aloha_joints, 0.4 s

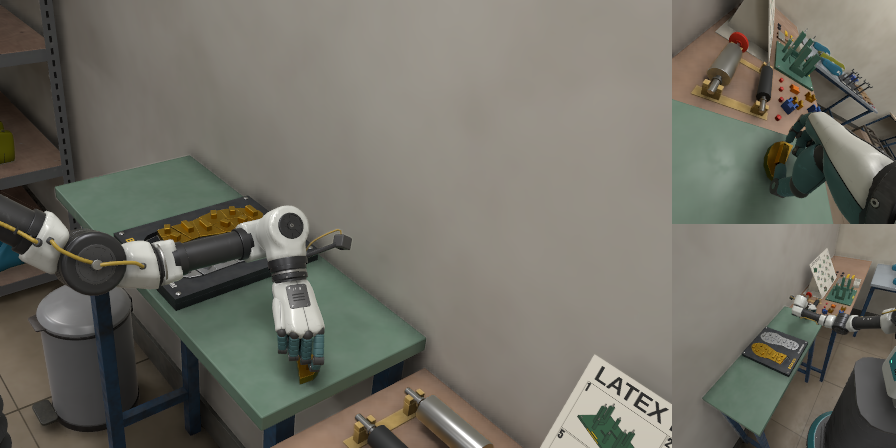R joints 37 31 47 -16 -98 101, 414 -625 20, -4 -6 -100, -57 -82 7, 21, tips 16 22 106, 17 73 108, 6 43 74, -10 40 66, -21 39 59. Torso joints 458. Base. Camera -339 -1183 829, 71 49 -50, 60 -80 7
[0.649, 0.547, 0.827, -0.274, -1.716, 1.768, 0.22, 0.016, 0.022, 0.106, 0.017, 0.073, 0.108, 0.006, 0.043, 0.074, -0.010, 0.040, 0.066, -0.021, 0.039, 0.059, 0.458, 0.000, 0.000, 0.000]

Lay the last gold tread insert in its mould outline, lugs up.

[0.652, 0.543, 0.807, -0.277, -1.700, 1.775, 0.19, 0.016, 0.024, 0.105, 0.017, 0.067, 0.106, 0.006, 0.044, 0.074, -0.010, 0.040, 0.065, -0.021, 0.039, 0.059, 0.458, 0.000, 0.000, 0.000]
